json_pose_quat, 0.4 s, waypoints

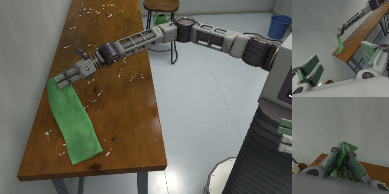R 666 -808 200, 91 -32 -24, -40 -81 -42, 5. L 416 -31 243, 25 -97 -7, -91 -21 -36, 112. Camera 1063 -24 854, -57 -47 -68, -64 77 0
{"right": {"position": [0.666, -0.808, 0.200], "rotation": [0.035, -0.728, 0.303, -0.614], "gripper": 0.005}, "left": {"position": [0.416, -0.031, 0.243], "rotation": [0.309, 0.485, -0.548, 0.607], "gripper": 0.112}}

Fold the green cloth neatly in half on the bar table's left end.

{"right": {"position": [0.653, -0.838, 0.216], "rotation": [0.031, -0.729, 0.302, -0.614], "gripper": 0.007}}
